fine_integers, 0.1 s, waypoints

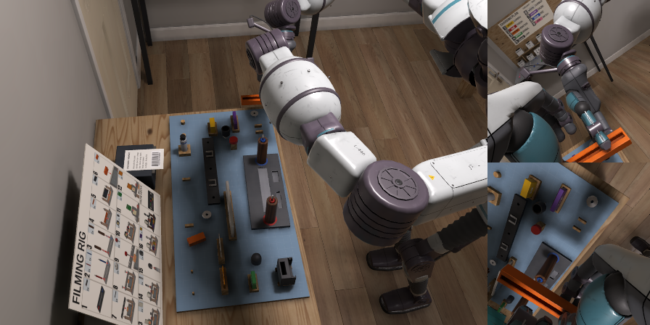R 580 -192 208, 4 100 -9, 0 -9 -100, 9, tips 21 43 152, 33 72 154, 9 72 154. L 629 -185 269, 0 -5 -100, 5 100 -5, 42, tips 21 -27 153, 34 -89 155, 9 -89 155. Base. Camera 828 759 1167, -9 -60 -79, -99 13 1
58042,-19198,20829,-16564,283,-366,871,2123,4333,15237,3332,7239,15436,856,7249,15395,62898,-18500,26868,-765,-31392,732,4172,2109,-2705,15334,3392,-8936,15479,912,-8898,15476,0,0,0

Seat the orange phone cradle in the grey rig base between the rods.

57955,-19250,20786,-16560,281,-369,0,2265,6329,14542,3154,6122,15037,795,6272,14974,62882,-18527,26621,-759,-31403,757,4181,2114,-2694,15336,3391,-8953,15483,940,-8958,15500,10,-4,2
